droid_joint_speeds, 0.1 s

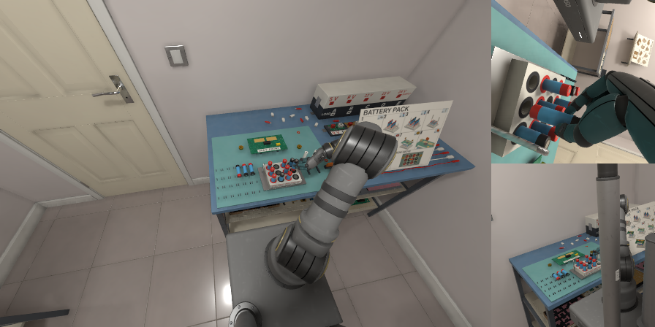R joints 43 32 -5 98 -139 -96 -28, 387 -144 102, 57 48 -67, -64 77 0, 6, tips 13 26 104, 13 52 105, 5 37 56. Torso joints 488. Base. Camera 13 145 652, 60 -11 -80, -18 -98 0

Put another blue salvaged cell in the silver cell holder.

[0.00, 0.06, -0.01, -0.03, -0.01, 0.00, 0.01, 1.00, 0.000, 0.000, 0.000, 0.000, 0.000, 0.000, 0.000, 0.000, 0.000, 0.000, 0.000, 0.000, 0.00]
